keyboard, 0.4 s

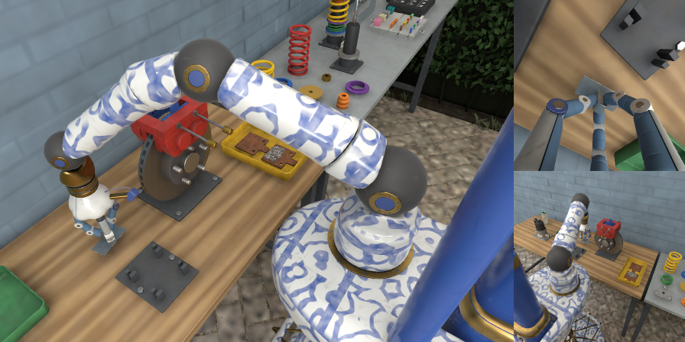R -363 720 536, 0 100 0, -39 0 -92, 13, tips 0 -13 146, 14 7 146, -14 7 146. Base. Camera 780, -1 70 71, 100 2 0

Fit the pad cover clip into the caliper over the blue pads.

> d10 r81 s1 e3 x13 index -1 0 -1 middle 1 1 0
